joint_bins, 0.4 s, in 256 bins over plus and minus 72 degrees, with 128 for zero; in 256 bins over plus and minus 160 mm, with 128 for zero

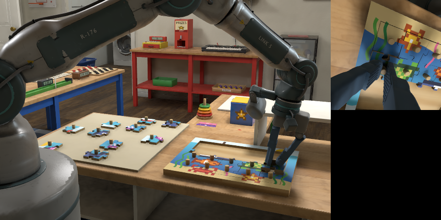R joints 41 58 68 7 62 -54, 548 -417 46, -3 17 -99, -15 97 17, 9. Torso joints 175. Base. Camera -434 -660 461, 83 49 -27, 50 -86 0

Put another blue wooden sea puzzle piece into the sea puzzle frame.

128 128 129 128 127 128 0 128 128 128 128
